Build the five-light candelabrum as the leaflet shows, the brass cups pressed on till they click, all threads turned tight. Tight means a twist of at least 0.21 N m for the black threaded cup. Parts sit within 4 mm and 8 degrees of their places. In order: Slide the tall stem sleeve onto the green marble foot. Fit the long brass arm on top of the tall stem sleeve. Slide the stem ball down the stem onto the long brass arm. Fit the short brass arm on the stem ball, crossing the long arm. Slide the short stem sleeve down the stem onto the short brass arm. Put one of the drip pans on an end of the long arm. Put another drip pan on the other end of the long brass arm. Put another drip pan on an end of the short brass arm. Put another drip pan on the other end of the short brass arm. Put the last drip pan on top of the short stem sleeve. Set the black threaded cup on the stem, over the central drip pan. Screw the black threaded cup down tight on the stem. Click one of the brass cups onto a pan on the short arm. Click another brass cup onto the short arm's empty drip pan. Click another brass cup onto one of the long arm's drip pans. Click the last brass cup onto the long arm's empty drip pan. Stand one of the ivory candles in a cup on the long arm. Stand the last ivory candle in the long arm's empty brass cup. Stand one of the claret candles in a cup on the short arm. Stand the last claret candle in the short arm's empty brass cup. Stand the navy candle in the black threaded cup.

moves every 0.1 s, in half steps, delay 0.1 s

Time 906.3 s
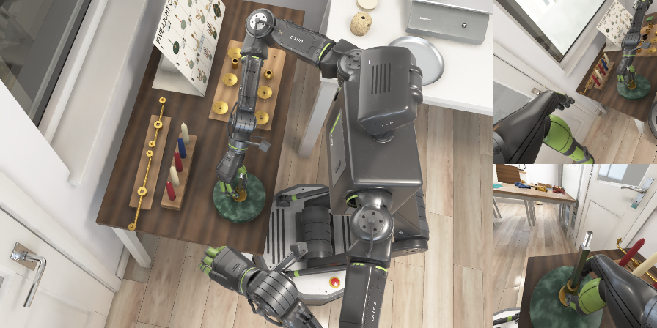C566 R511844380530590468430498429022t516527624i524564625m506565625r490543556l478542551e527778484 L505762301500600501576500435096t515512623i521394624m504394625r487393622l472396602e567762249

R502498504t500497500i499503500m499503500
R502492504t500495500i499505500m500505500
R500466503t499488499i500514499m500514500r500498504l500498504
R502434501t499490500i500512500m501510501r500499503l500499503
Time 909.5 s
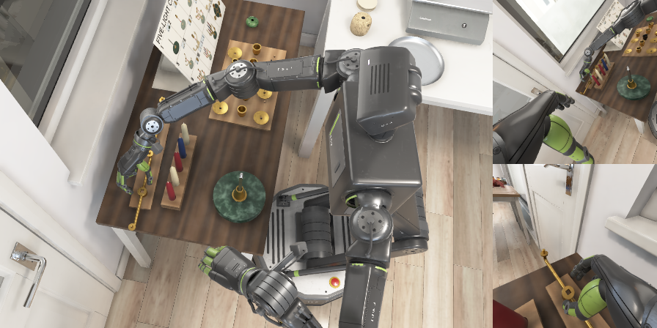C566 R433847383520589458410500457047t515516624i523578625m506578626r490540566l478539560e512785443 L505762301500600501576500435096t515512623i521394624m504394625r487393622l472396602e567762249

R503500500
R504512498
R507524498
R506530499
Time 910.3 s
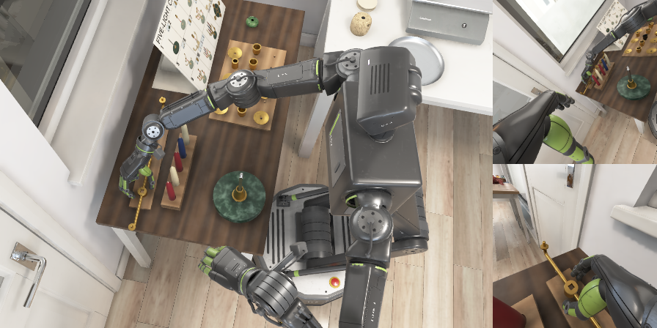C566 R434855382520589458410500457047t515516624i523578625m506578626r490540566l478539560e513789438 L505762301500600501576500435096t515512623i521394624m504394625r487393622l472396602e567762249

hold
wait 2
R505496504
hold
hold
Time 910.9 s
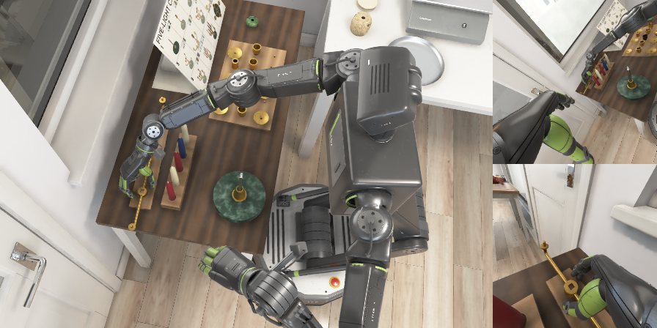C566 R434854382520589458410500457047t515516624i523578625m506578626r490540566l478539560e513789439 L505762301500600501576500435096t515512623i521394624m504394625r487393622l472396602e567762249

hold
Rt500505500i500496500m500495500
Rt500512500i500489500m500488500
R503496502t500512500i500489500m500487500
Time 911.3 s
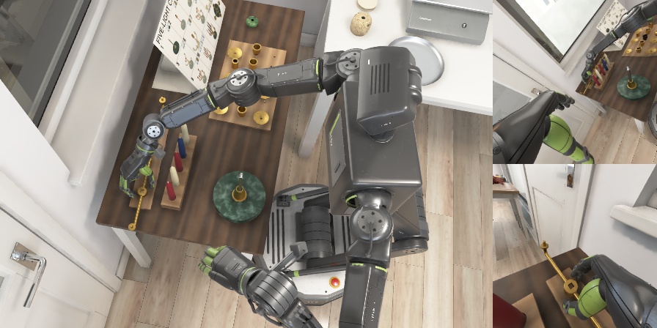C566 R434854382520589458410500457037t515521624i523573625m506572626r490540566l478539560e513789439 L505762301500600501576500435096t515512623i521394624m504394625r487393622l472396602e567762249

Rt500511500i500489500m500489499
Rt500503500i500501500
Rt500507498i500497499m500496498r500500499
Rt502518494i499491497m500492496r500500497l501501498
Rt502520493i499489497m500491496
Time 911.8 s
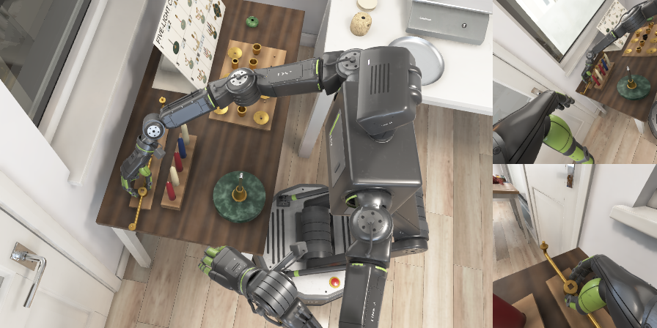C566 R434854383520589458410500457024t515527624i524568625m506565625r490540566l478539559e513789439 L505762301500600501576500435096t515512623i521394624m504394625r487393622l472396602e567762249

R503494502t502517494r500500497l501501497
R503472502t502518494i498489497m499489496r500500497
R506442502t502519494r500500497l500500498
R519416504t502522493i498487497m499488495r500500497l500500498
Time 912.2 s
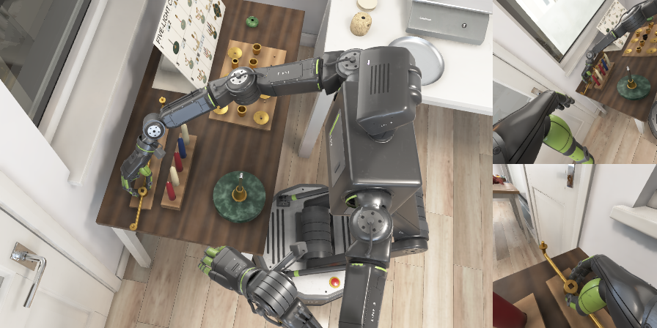C566 R434853382520589458410501457022t515528624i524567625m507565625r490540562l479540556e513788441 L505762301500600501576500435096t515512623i521394624m504394625r487393622l472396602e567762249

R535404506t503526491i498485496m500486494r500500497l500500498e498432583
R547398507499502502500l500501498e503420584
R554400508r500501497l500501498e510420574
R557402507l500501498e513424559
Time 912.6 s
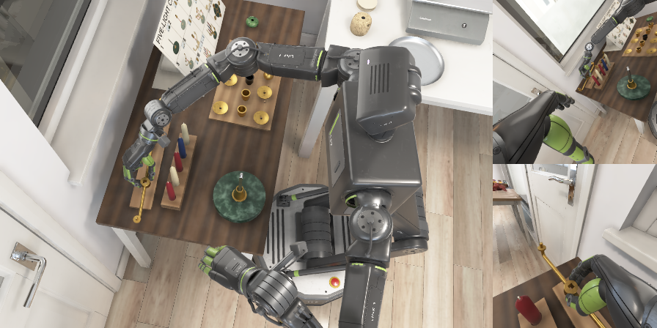C566 R440834383519589458409499458022t514528624i523566625m507565625r490540559l479540554e512774459 L505762302500600501576500435096t515512623i521394624m504394625r487393622l472396602e567762249

R555400506500500497500
R566408509t505527491r500501499l500501499
R579422511498500499500
R592440513498502499500e538442556
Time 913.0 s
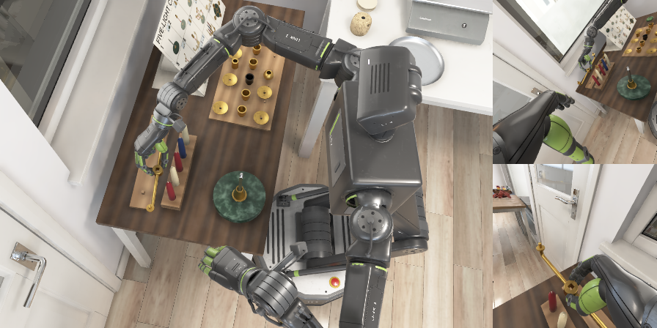C566 R455812385519589458409500459022t514528624i523566625m507565626r490542556l478542551e518755475 L505762301500600501576500435096t515512623i521394624m504394625r487393622l472396602e567762249

R601456515r499502499e542448554
R605464515
R607468517500500500500
R607476509
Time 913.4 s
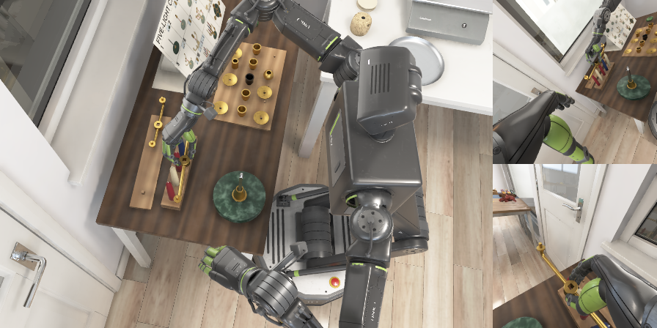C566 R476802389518588457408500460022t514529624i523566625m507565626r490543556l478542551e528746487 L505762301500600501576500435096t515512623i521394624m504394625r487393622l472396602e567762249

R607482499e531484528
R604494480501500498500
R600510465t506527490
R584516460498500499500
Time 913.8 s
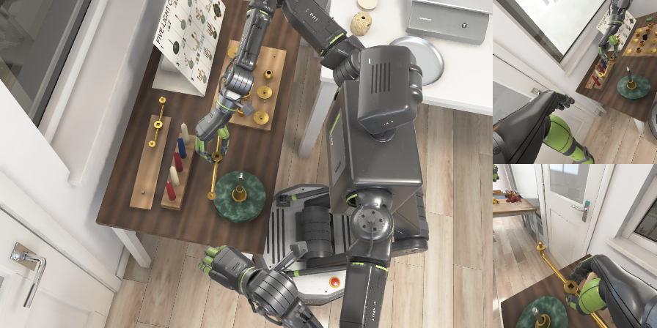C566 R499800387518589458408500461022t514529624i523566625m507565626r490543556l478542551e532744490 L505762302500600501576500435096t515512623i521394624m504394625r487393622l472396602e567762249

R564512467498502499500
R537506480
R516500495
hold
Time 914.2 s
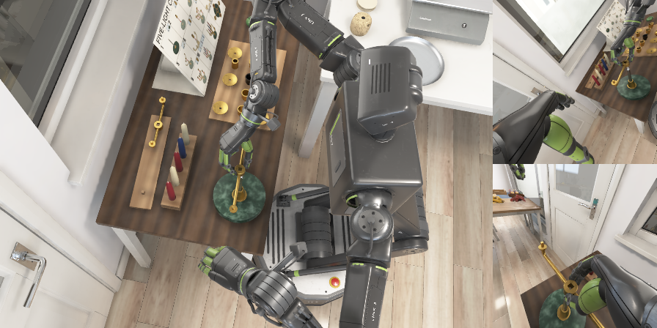C566 R510803380518589457408500461022t516528624i523567625m507564626r490543556l478542551e528747487 L505762301500600501576500435096t515512623i521394624m504394625r487393622l472396602e567762249

hold
hold
hold
R502498501
R502500501
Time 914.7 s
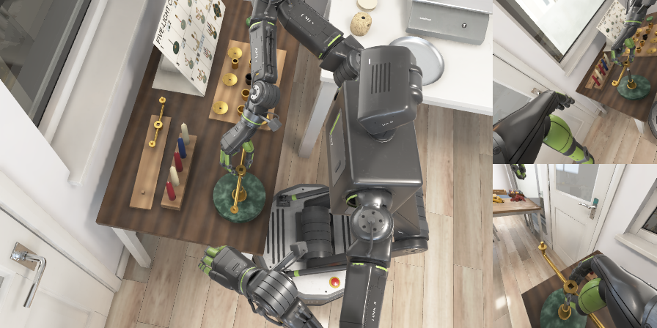C566 R511803381518588457408500461022t516528624i523567625m507564626r490543556l478542551e528747487 L505762301500600501576500435096t515512623i521394624m504394625r487393622l472396602e567762249

hold
hold
hold
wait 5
R502498504496500492500e506490502
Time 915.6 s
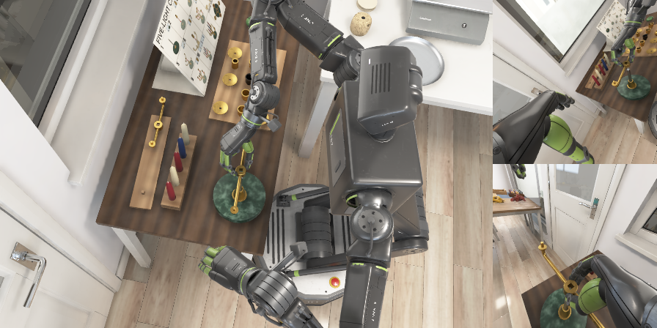C566 R511803380518588457408500461022t516528624i523567625m507564626r490543556l478542551e528747487 L505762301500600501576500435096t515512623i521394624m504394625r487393622l472396602e567762249

R502498504495502484500
R502502504
R502508501
R502518501
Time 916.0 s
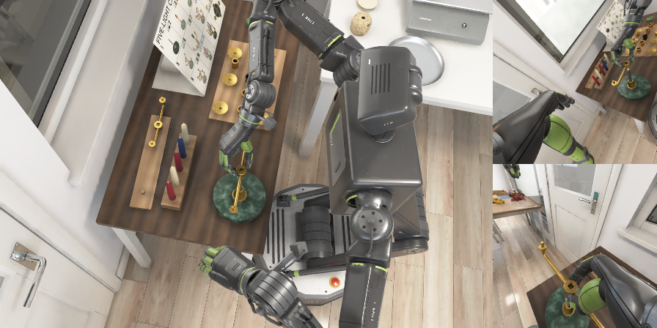C566 R511804381524586455408506462022t516528624i523567625m507564626r490543556l478542551e529746487 L505762301500600501576500435096t515512623i521394624m504394625r487393622l472396602e567762249

R502526501500500500500
R503530502
R502532504
R502544504
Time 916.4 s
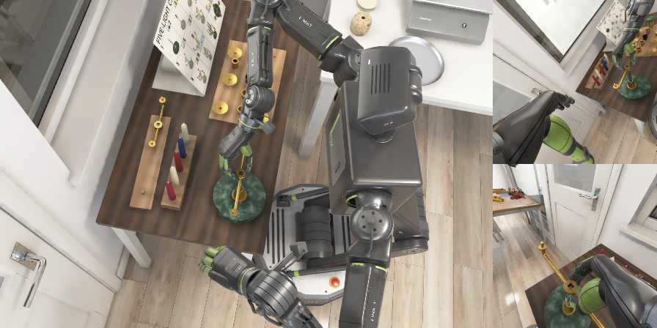C566 R511811381524586455408506462022t516528624i523567625m507564625r490543556l478542551e527752487 L505762301500600501576500435096t515512623i521394624m504394625r487393622l472396602e567762249

R500558503
R500568503
R499574502e493554492 Le502500501
R500568503e498548496
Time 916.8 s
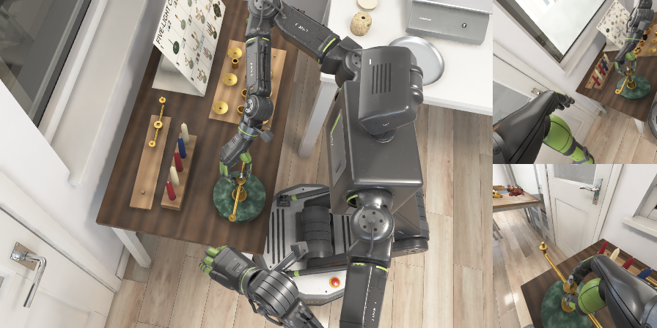C566 R511825381525586455408506462022t517528624i523566625m507564625r490543556l478542551e526763486 L505762301500600501576500435096t515512623i521394624m504394625r487393622l472396602e567762249

R500562503e500550493
R500546503e501536496
R500526503t502527490m498486494
R502510501
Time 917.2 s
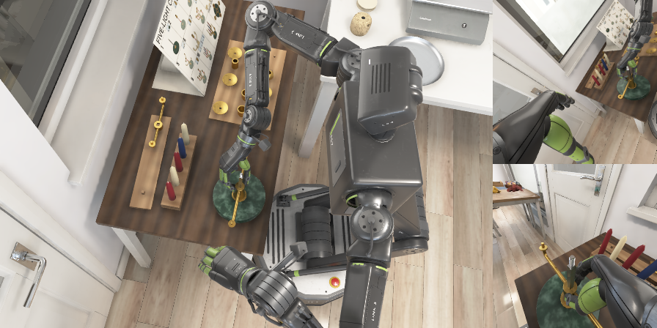C566 R511835381524586455408506462022t517528624i523566625m507564625r490543556l478542551e526770486 L505762301500600501576500435096t515512623i521394624m504394625r487393622l472396602e567762249

hold
R500502503
hold
Rt502521493i499489497m500490496
Rt500507498i500496499m500497499
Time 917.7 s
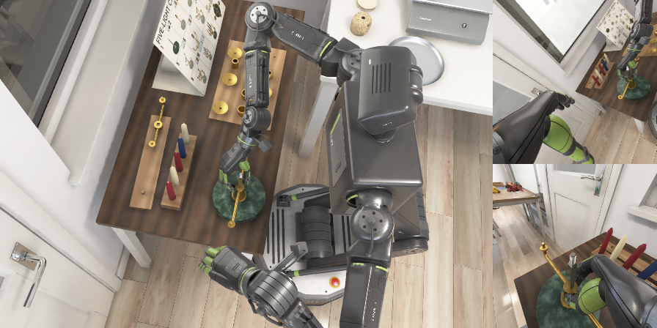C566 R511836381524586455408506462022t516528624i523566625m506564625r490543556l478542551e526771485 L505762301500600501576500435096t515512623i521394624m504394625r487393622l472396602e567762249

Rt500499500i500501500m500501500
R503498502t500497500i499503500m500504500
R503490502t500496500i499505500m500506500
R502464501t500484500i500517500m500517500r500498504l501498503
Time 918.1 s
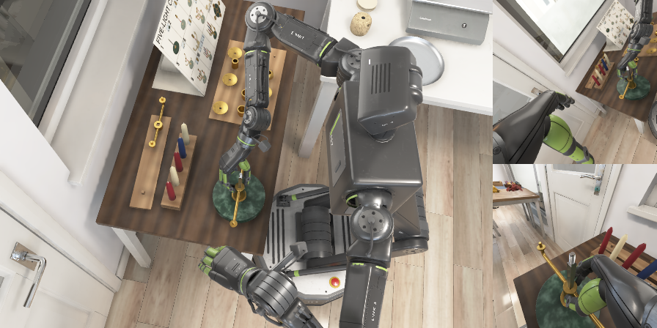C566 R511836381524586455408506462029t516524624i523570625m506567625r490543556l478542551e526771486 L505762301500600501576500435096t515512623i521394624m504394625r487393622l472396602e567762249

R502436501t500487500i501512500m500514500r500499503l500499503
R504410501t499492500r500498507l501498505e499428504 Le498500499
R505394504r500499504l500500503
R503394512m501501500r500500504l500500503
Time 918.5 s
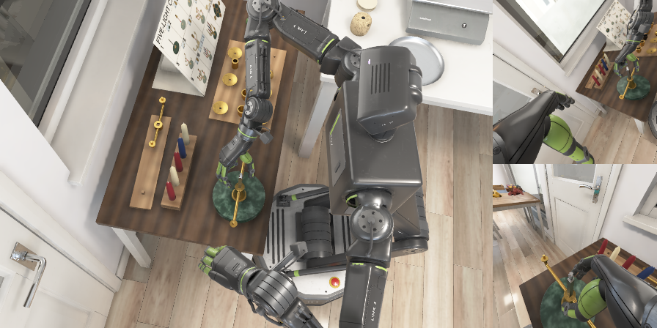C566 R511818381524586455408506462054t515512624i524581625m506581625r490541562l478540556e527757487 L505762301500600501576500435096t515512623i521394624m504394625r487393622l472396602e567762249

R501408526500502500500r500500502l500500502
R498452560502504501500r500500502e556460549
R494496595503506502500r500500502l501500501
R492516608503506502500r500500502l501500501
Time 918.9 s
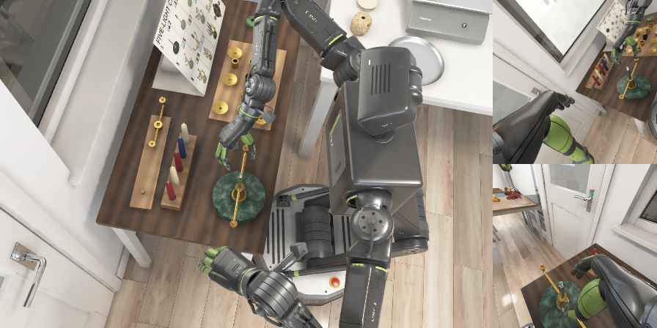C566 R510807393522587455406506465054t515512624i524581625m507582625r490541565l478540558e539748497 L505762301500600501576500435096t515512623i521394624m504394625r487393622l472396602e567762249

R497520609503506502500r500499501
R505522608503506502500r500499501l500499501
R515526605503506502500
R527530602504508501500
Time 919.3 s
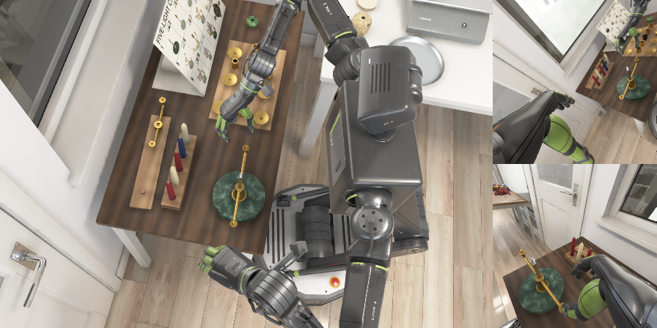C566 R510812417518588456405504470054t515512624i524581625m507582625r490540566l478539560e563755511 L505762302500600501576500435096t515512623i521394624m504394625r487393622l472396602e567762249

R535532600506508502500
R538532597505506504500
R538534597503506502500
R536534599504506501500e626542491
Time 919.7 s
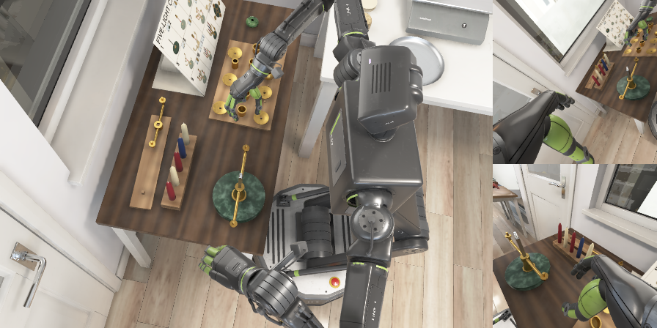C566 R518820439514589457403503476054t515512624i524581625m507582625r490540566l478539560e592764515 L505762302500600501576500435096t515512623i521394624m504394625r487393622l472396602e567762249

R536532599506506502500e617542479
R535532598505506504500
R535534598503506502500
R535536598504506501500e577518470
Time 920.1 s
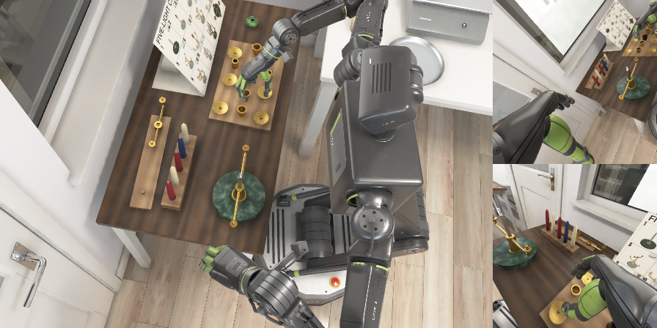C566 R524826458510591459402502481054t515512624i524581625m507582625r490540566l478539560e610771511 L505762302500600501576500435096t515512623i521394624m504394625r487393622l472396602e567762249

R535536598506506502500e565520469
R533538597505506504500e551518471
R534540595503508502500e539518474
R533540594504508501500e528520479
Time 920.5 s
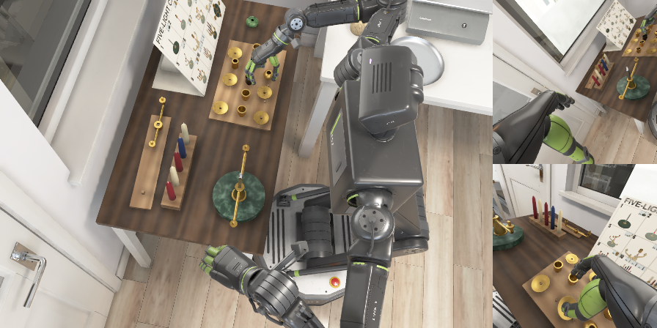C566 R533836482506592461401501487054t515512624i524581625m507582625r490540566l478539560e627776503 L506762302500600500576500435096t515512623i521394624m504394625r487393622l472396602e567762249

R531540590504506501500e517522483
R520540567503504502500
R512538538
R505522516
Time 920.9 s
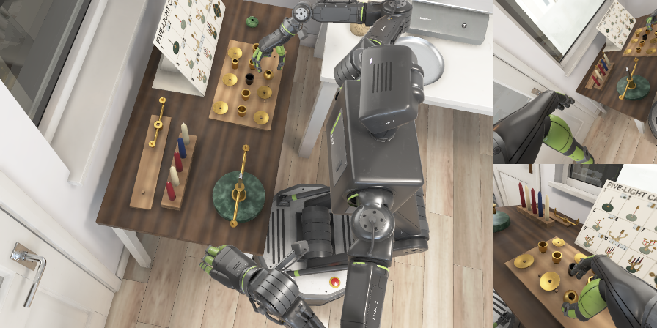C566 R538845496503593462400500490054t515512624i524581625m507582625r490540566l478539560e629780500 L506762302500600500576500435096t515512623i521394624m504394625r487393622l472396602e567762249

R499506504
hold
hold
hold
R500498500
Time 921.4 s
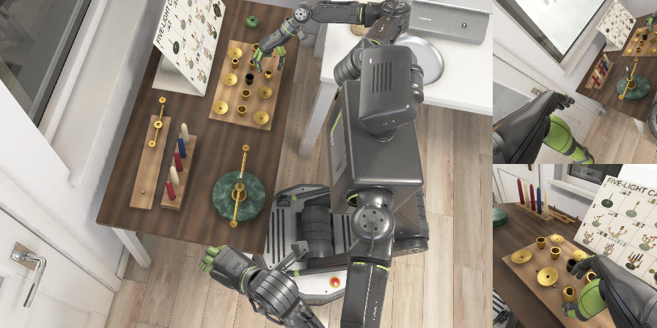C566 R538845497503593463400500490054t515512624i524581625m507582625r490540566l478539560e629780500 L506762302500600500576500435096t515512623i521394624m504394625r487393622l472396602e567762249

R498498499
hold
R498498499
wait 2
R498516499
R498536499
R498542499
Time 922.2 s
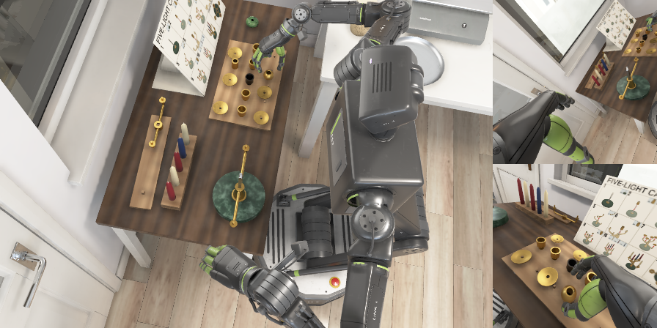C566 R538847497503593463400500490054t515512624i524581625m507582625r490540566l478539560e629781500 L506762302500600500576500435096t515512623i521394624m504394625r487393622l472396602e567762249

R498536499
R500522500
hold
hold
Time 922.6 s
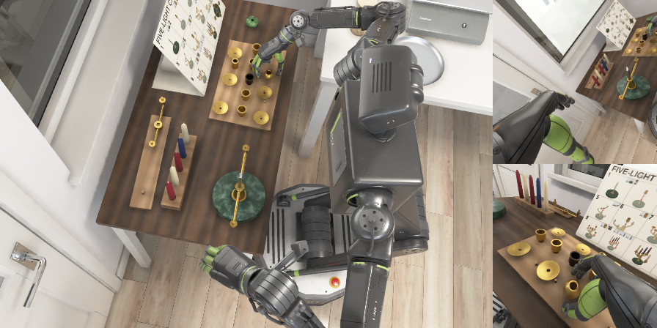C566 R538855497503593463400500490054t515512624i524581625m507582625r490540566l478539560e627783501 L505762302500600500576500435096t515512623i521394624m504394625r487393622l472396602e567762249

hold
Rt500512500i500488500m500488500
hold
Rt500511500i500488500m500488500
Rt500503500
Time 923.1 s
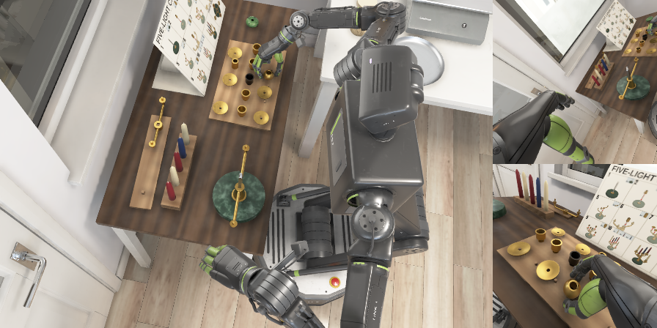C566 R538854497503593463400500490034t515522625i524571626m507571625r490540566l478539560e627783501 L506762302500600500576500435096t515512623i521394624m504394625r487393622l472396602e567762249

Rt500503499i499498499m500498499
Rt501512497i499496498m499496498r500500497l501501498
Rt502520495i499492498m499492497
Rt502520495i499491498m500491497r500500497l501501497
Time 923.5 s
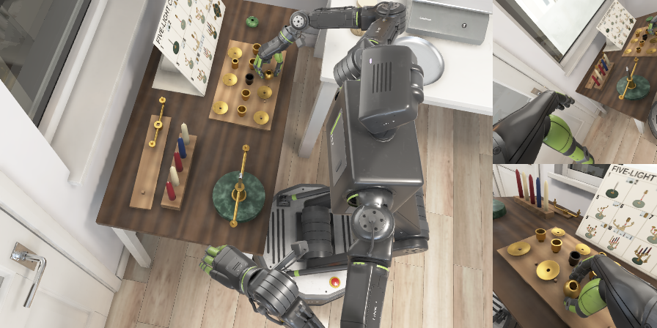C566 R538855497503593463400500490031t515523624i524569625m506569625r490540565l479539558e627783501 L506762302500600500576500435096t515512623i521394624m504394625r487393622l472396602e567762249

R498484499t502521494i499489497m500489496r500500497
R497460498r500500497l500500498
R494444478500496500500t501520494r500500497l500500498
R488440446500488500500r500500497l500500498e505480504
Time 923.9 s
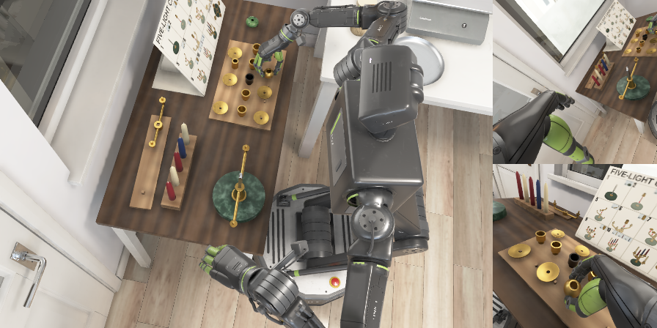C566 R538851497503593463400500491029t515524624i524568625m506569625r490540562l479540556e627781501 L505762302500600500576500435096t515512623i521394624m504394625r487393622l472396602e567762249

R481442421500484500500e493480510
R477448413500482500500r500501497l500501498e484480515
R476452411500480500500e473482520
R478454409500480500500e465486521
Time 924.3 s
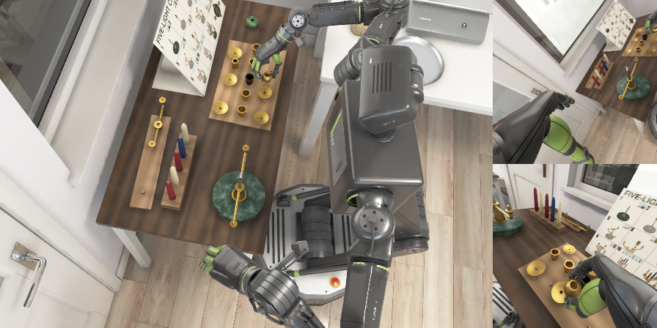C566 R534838479508593464402500478029t515524624i524568625m506569625r490540558l478541553e625776504 L506762302500600500576500435096t515512623i521394624m504394625r487393622l472396602e567762249

R476454408500480500500r500501499l500501498e454484526
R476454408500480500500e444482528
R477458406500480500500e433478530
R477460406500480500500r500501499e421480529
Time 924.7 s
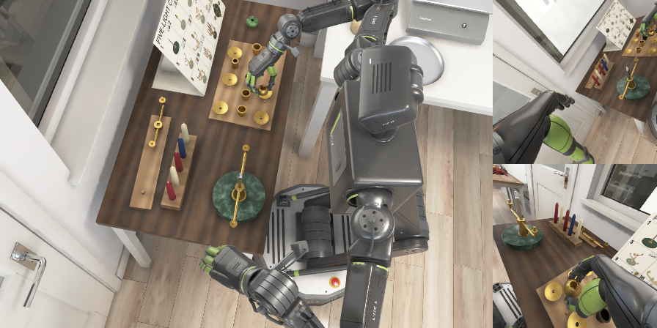C566 R530829462513593466406500465029t515524624i524568625m506569625r490541557l478542551e617773508 L505762302500600500576500435096t515512623i521394624m504394625r487393622l472396602e567762249

R477462406498480499500
R476462405497480500500
R476462405499480502500
R477460406500480500500
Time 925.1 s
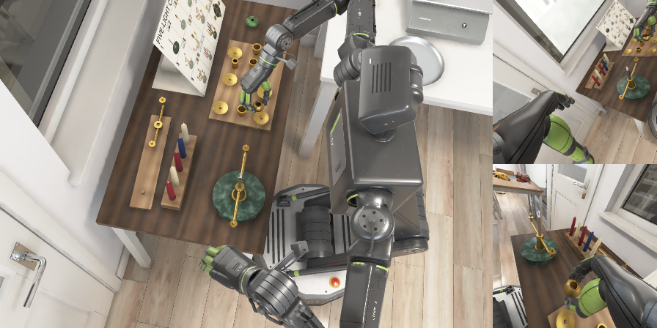C566 R524820438519593468414500449029t515524624i524568625m506569625r490542556l478542551e589764515 L505762302500600500576500435096t515512623i521394624m504394625r487393622l472396602e567762249

R477460406500482500500
R477462406500482500500e372446478
R478462405499480502500e376442466
R478462405499480502500e383442453
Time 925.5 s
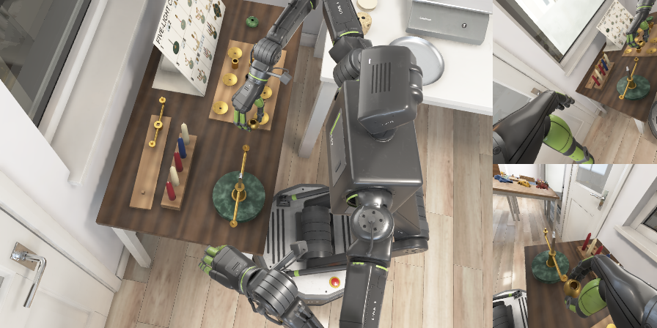C566 R519812418524593472423501437029t515524624i524568625m506569625r490542556l478542551e561753510 L505762302500600500576500435096t515512623i521394624m504394625r487393622l472396602e567762249

R480462406498480499500
R480460406500480500500
R479460407499482502500
R479462407499482502500
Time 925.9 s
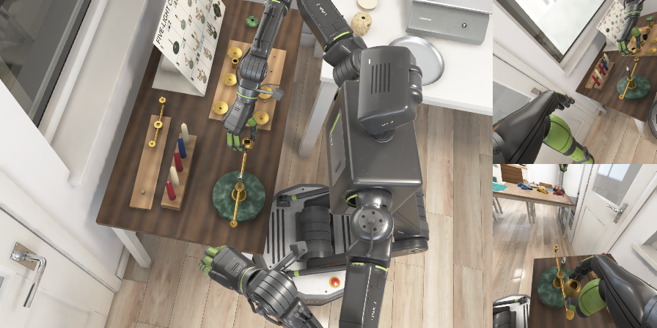C566 R515805399528593475432501427029t515524624i524568625m506569625r490542556l478542551e543745500 L505762302500600500576500435096t515512623i521394624m504394625r487393622l472396602e567762249

R483472418500482500500e432476427
R487490436498486499500e449488440
R493500462497492500500
R498500486
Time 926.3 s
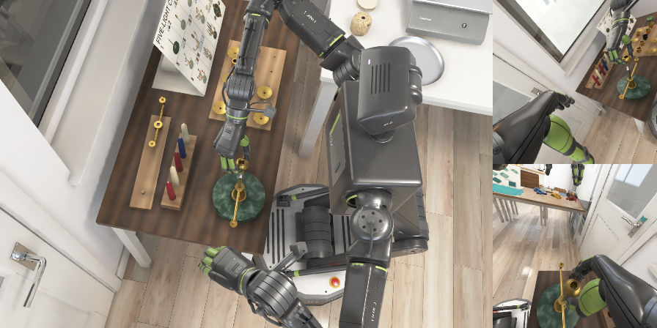C566 R510800380531593479442501418029t515524624i524568625m506569625r490542556l478542551e527740483 L505762301500600501576500435096t515512623i521394624m504394625r487393622l472396602e567762249

hold
hold
hold
hold
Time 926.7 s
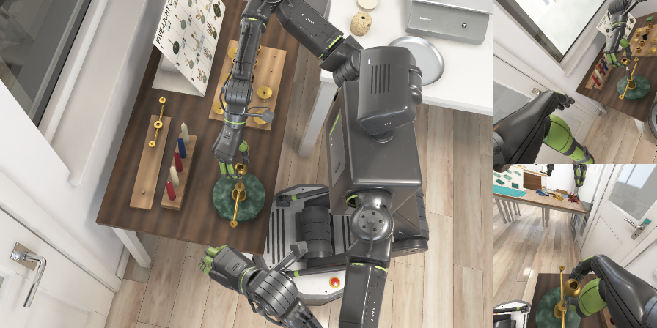C566 R510800379531593479443500418029t515524624i524568625m506569625r490542556l478542551e526740482 L505762302500600500576500434096t515512623i521394624m504394625r487393622l472396602e567762249

hold
R504498505
hold
hold
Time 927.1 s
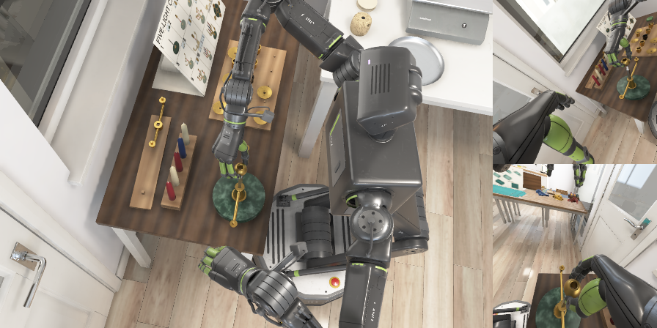C566 R510801379531593479443500418029t515524624i524568625m506569625r490542556l478542551e527740483 L505762301500600501576500435096t515512623i521394624m504394625r487393622l472396602e567762249

hold
hold
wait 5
R503508502499500502500
R506520502498500503500
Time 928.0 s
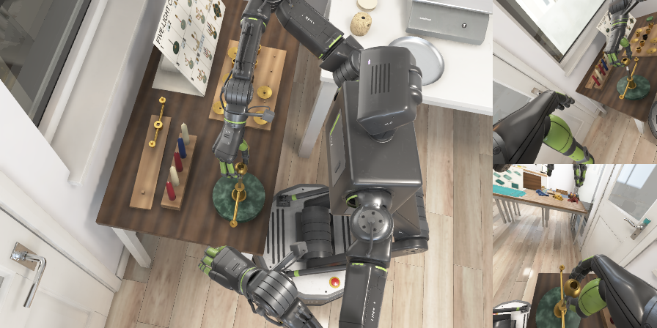C566 R510801379531593479443500418029t515524624i524568625m506569625r490542556l478542551e527740483 L505762301500600501576500435096t515512623i521394624m504394625r487393622l472396602e567762249

R506518502
R503514502
R502518501
R502526501
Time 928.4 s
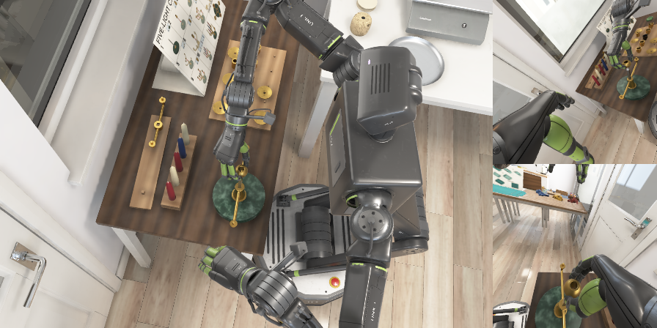C566 R511805379530593478443499418029t515524624i524568625m506569625r490542556l478542551e526742482 L505762301500600501576500435096t515512623i521394624m504394625r487393622l472396602e567762249

R500530503
R500534503
R502548504e488520489
R503566502e486528489
